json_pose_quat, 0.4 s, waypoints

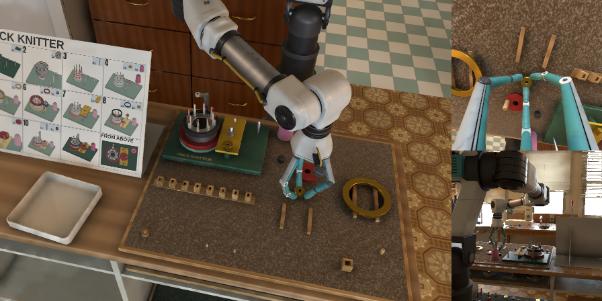R 587 65 825, -2 2 -100, -26 -96 -1, 21, tips 0 -17 199, 15 6 199, -17 8 199. Base. Camera 1214 7 1583, -68 -13 -72, -23 97 4
{"arm": {"position": [0.587, 0.065, 0.825], "rotation": [0.007, -0.991, 0.134, 0.010], "gripper": 0.021, "thumb": [0.000, -0.017, 0.199], "index": [0.015, 0.006, 0.199], "middle": [-0.017, 0.008, 0.199]}, "base": [0.000, 0.000, 0.000]}

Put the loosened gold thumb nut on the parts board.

{"arm": {"position": [0.583, 0.055, 0.850], "rotation": [0.003, -0.980, 0.199, 0.010], "gripper": 0.031, "thumb": [0.000, -0.023, 0.200], "index": [0.020, 0.010, 0.199], "middle": [-0.022, 0.010, 0.200]}}
